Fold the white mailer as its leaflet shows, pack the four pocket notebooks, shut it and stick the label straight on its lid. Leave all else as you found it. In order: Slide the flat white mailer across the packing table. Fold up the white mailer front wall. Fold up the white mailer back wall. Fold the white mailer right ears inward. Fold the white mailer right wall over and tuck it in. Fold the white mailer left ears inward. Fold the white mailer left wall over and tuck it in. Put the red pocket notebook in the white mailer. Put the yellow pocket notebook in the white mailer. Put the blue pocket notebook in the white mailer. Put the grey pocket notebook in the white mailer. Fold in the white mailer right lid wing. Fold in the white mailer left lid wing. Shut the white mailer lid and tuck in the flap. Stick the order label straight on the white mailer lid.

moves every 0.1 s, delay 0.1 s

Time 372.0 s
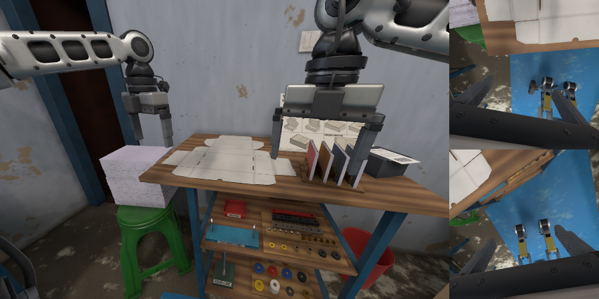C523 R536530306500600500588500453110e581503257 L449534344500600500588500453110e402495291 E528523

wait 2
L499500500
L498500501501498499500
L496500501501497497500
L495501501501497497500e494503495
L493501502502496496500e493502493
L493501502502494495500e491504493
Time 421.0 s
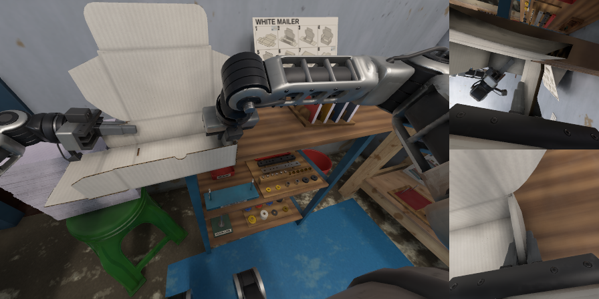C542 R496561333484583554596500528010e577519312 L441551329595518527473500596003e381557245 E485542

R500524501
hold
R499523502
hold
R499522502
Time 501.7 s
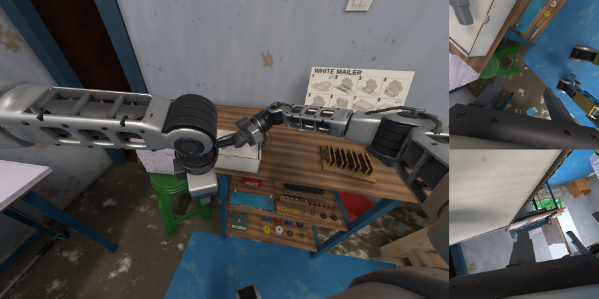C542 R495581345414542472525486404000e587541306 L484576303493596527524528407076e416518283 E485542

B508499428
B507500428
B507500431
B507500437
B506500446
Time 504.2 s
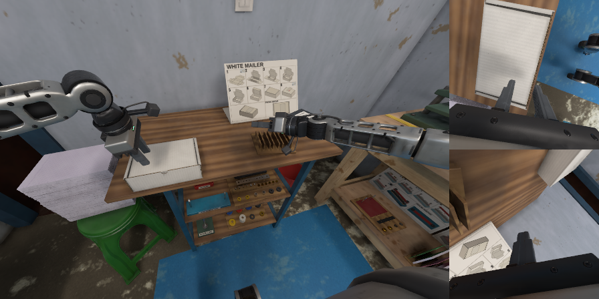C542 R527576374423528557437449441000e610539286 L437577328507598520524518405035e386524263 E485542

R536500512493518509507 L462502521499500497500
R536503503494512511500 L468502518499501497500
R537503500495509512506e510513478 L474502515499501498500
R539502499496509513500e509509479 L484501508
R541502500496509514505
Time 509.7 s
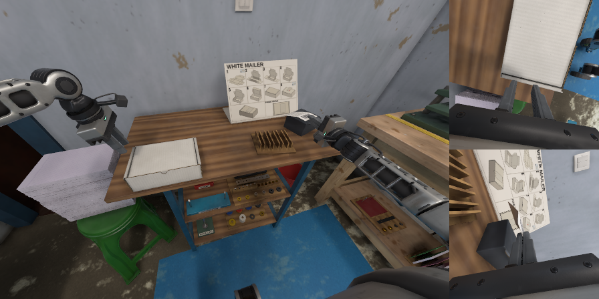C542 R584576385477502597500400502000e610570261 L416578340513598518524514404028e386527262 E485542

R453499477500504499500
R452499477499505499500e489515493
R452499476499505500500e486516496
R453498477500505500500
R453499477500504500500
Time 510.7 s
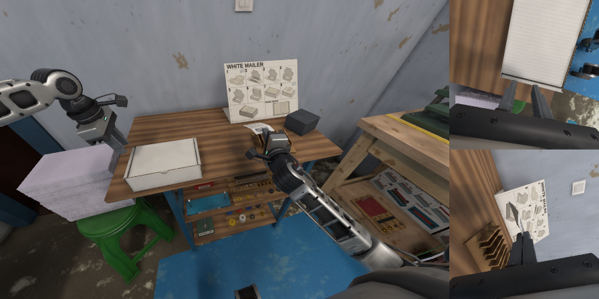C542 R532575359495504600499400504000e586593255 L416578340513598518524514404028e386527262 E485542

R453500480499503500500
R453500481500503500500
R453500482500502500500
R452501483499502500500e459505499
R452501484e460502500
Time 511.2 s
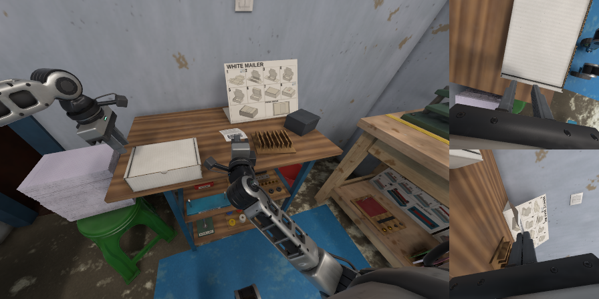C542 R506575349500505600499400505000e560602254 L416578340513598518524514404028e386527262 E485542

R452501485e466500507
R453501486e471497515
R453502486499500500500e474493522
R452502487e472490523
R453502488e471488524
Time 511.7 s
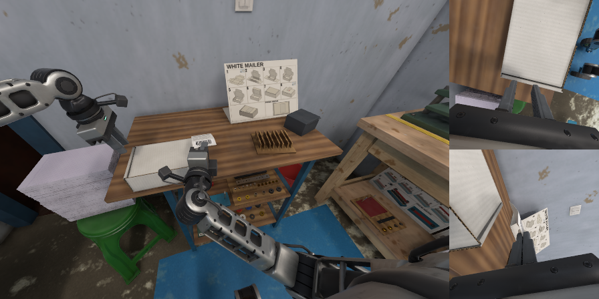C542 R479576341501506600499400506000e542601260 L416578340513598518524514404028e386527262 E485542

R454502488e471485526
R458502489499500500500e472483524
R463503490498500499500e472485515
R471507492497500499500e478487510
R480511495496499499500e485491505
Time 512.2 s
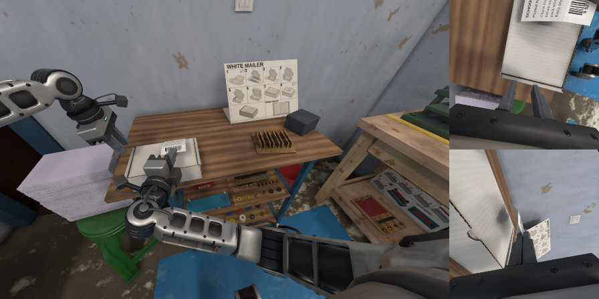C542 R456577334502508600498400508000e526593271 L416578340513598518524514404028e386527262 E485542

R489515499493499498500e491496499
R495519501489500498500e495498500
R498519502482500496500e495495506
R499516504474500493500e489492506
R499511503478499494500e488493502
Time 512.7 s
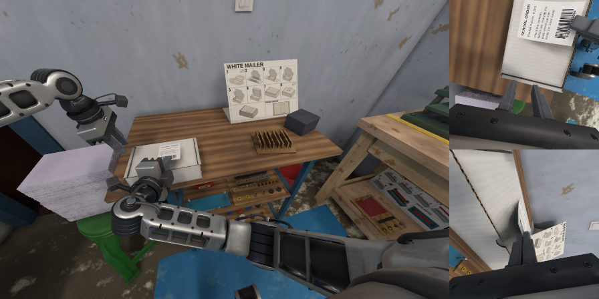C542 R452586335503530595492405530000e520589274 L416578340513598518524514404028e386527262 E485542

R499505500489499498500
hold
hold
L521503507497500502500
L543506514494499505500
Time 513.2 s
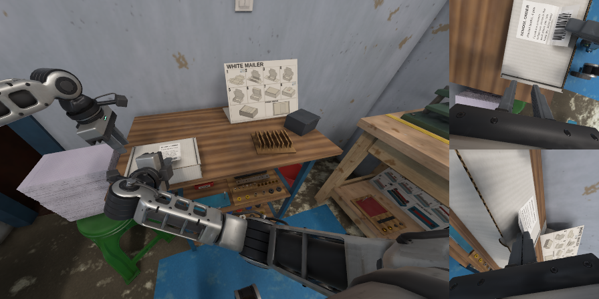C542 R452588335504544590489411544000e517587274 L417578340513598517525514404028e386527262 E485542

L552507516493499507500e542495539
R501500500500500500500 L549506515494499507500e544494534
L544507513495500506500
L538510511495500505500
L525517508497499503500
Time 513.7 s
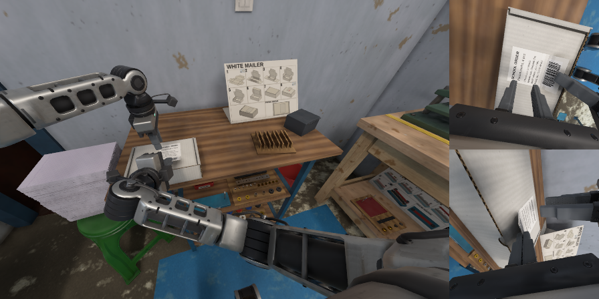C542 R452588335504544590489411544000e517587274 L443582348501600506524505403028e407526280 E485542

L512522504498500501500
L503518502
L501512500
L500509500
R499500500500500500514 L500509500
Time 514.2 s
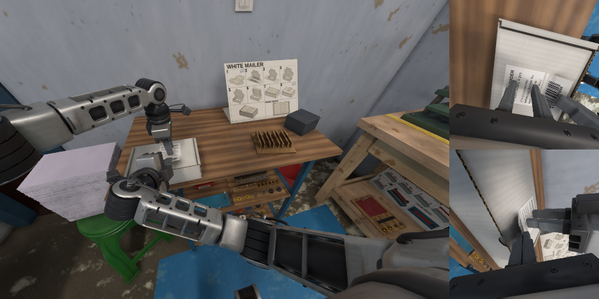C542 R452588335504544590489411544000e517587274 L448591350499600503524503403028e416531284 E485542

R499500500500500500509
L500509500500500500500
R500498494
R500495488 L500508500
R499492484 L500502500
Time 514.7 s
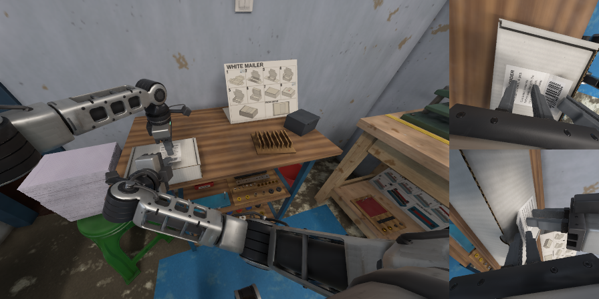C542 R452587333504544590489411544008e517588274 L448591350499600503524503403028e416531284 E485542

R499490481 L500496498
R499489480 L502492491
R500490481500500500506e497498500 L504491483e485491494
R507493487e504500503 L505497479
R514496493500500500508e510504502 L505504481
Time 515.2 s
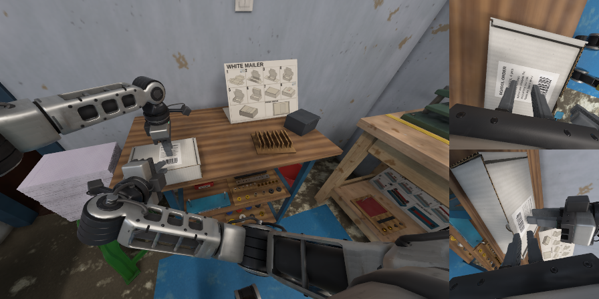C542 R452582323503544590489411544014e515588271 L449588345499600503524503403028e412529283 E485542

R517498495 L503508489
R517498495500501500506 L501509496
R517498495 L500509499
R517498495500500500507 L500509500
R517498496 L500509500
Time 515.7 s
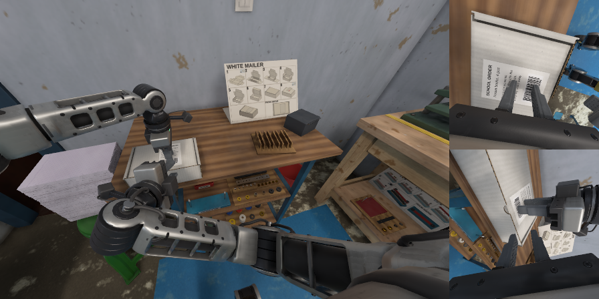C542 R461580320504544590489411544034e521591272 L451591341499600504524504403028e409530281 E485542

R517498497500500500511 L500508500
R514499499 L500501500
R511500502e507505497 L500495500
R506500502e503503496 L500493500
Re501501498
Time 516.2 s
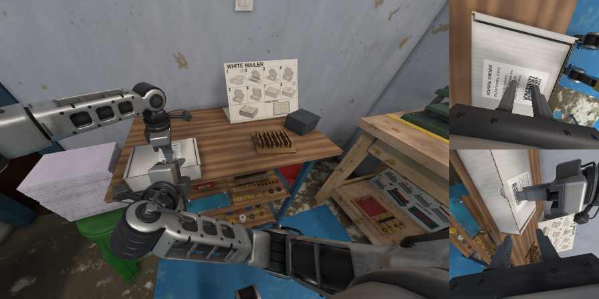C542 R469580319504544590489411544045e528594271 L451590340499600503524503403028e409529281 E485542

hold
R500500501
R501500501500500499511 L499498500500500500513
R505500501e503502497 L491488496
R509500502500500500514e506504494 L483477492500500500512
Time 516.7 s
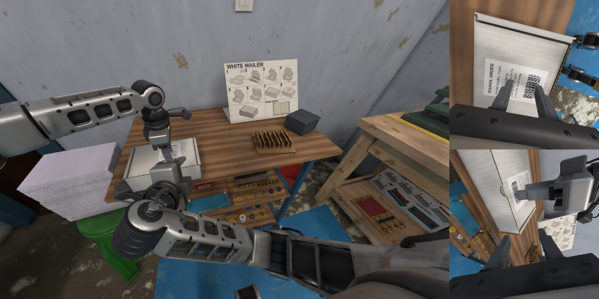C542 R470580319504544590488411544056e528594270 L449587340499600503524503403041e407528280 E485542

R510500502 L479472491
R510500503 L479472491500500500513
R506500502 L479472491
L480474491
R500500500 L488484494
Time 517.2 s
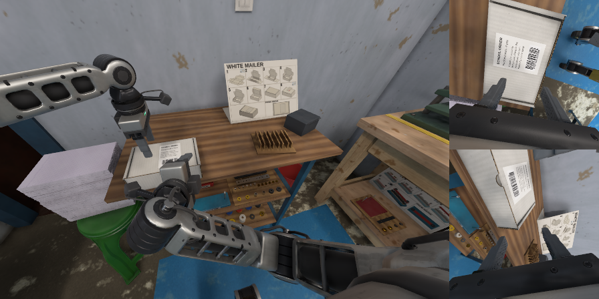C542 R474580320504544590489411544066e532596269 L439573335499600504524504403066e399522274 E485542

L496495498
hold
hold
hold
hold
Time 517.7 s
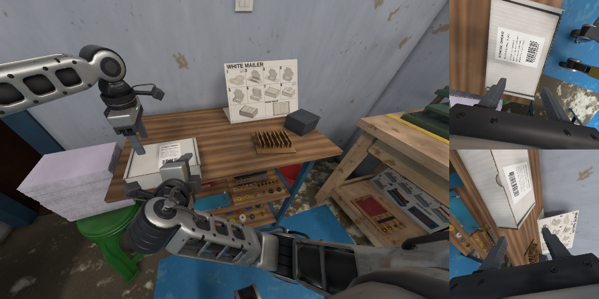C542 R474580320504544590489411544066e532596269 L437570334499600503524503403066e397520273 E485542

hold
hold
hold
hold
hold
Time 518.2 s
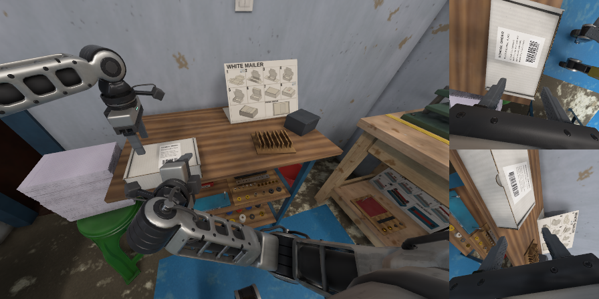C542 R474580320504544590489411544066e532596269 L437571334499600503524503403066e397520273 E485542

done
